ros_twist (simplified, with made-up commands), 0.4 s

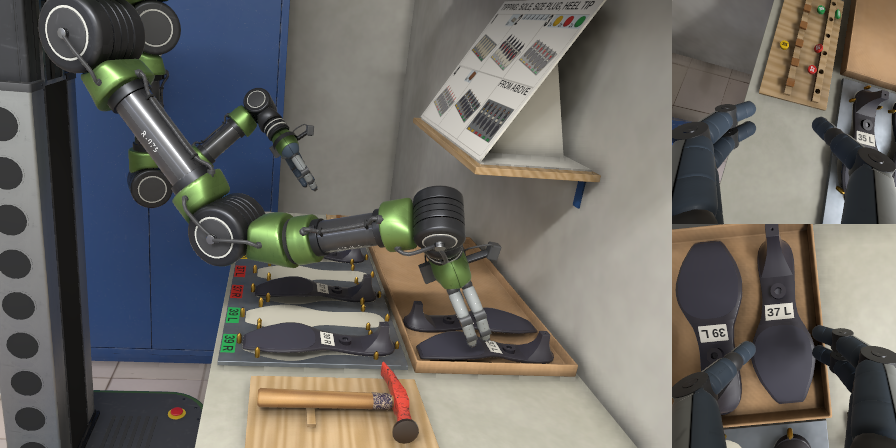R 716 -400 862, 45 -4 -89, -1 -100 3, 59, tips 0 -39 145, 12 37 146, -12 37 146. L 476 238 910, 57 0 -82, 14 -98 10, 58, tips 0 39 146, 12 -37 147, -12 -37 147. Base. Camera 374 -1226 1321, 12 94 -33, 99 -9 9

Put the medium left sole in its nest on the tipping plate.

right_twist: {linear: {x: 0.061, y: -0.001, z: -0.044}, angular: {x: 0.00, y: 0.16, z: 0.00}}
right_gripper: {position: 0.059}
right_thumb: {thumb_x: 0.000, thumb_y: 0.000, thumb_z: 0.000}
right_index: {index_x: 0.000, index_y: 0.000, index_z: 0.000}
right_middle: {middle_x: 0.000, middle_y: 0.000, middle_z: 0.000}
left_twist: {linear: {x: 0.000, y: 0.000, z: 0.000}, angular: {x: 0.00, y: 0.00, z: 0.00}}
left_gripper: {position: 0.058}
left_thumb: {thumb_x: 0.000, thumb_y: 0.000, thumb_z: 0.000}
left_index: {index_x: 0.000, index_y: 0.000, index_z: 0.000}
left_middle: {middle_x: 0.000, middle_y: 0.000, middle_z: 0.000}
cmd_vel: {linear: {x: 0.000, y: 0.000}, angular: {z: 0.000}}
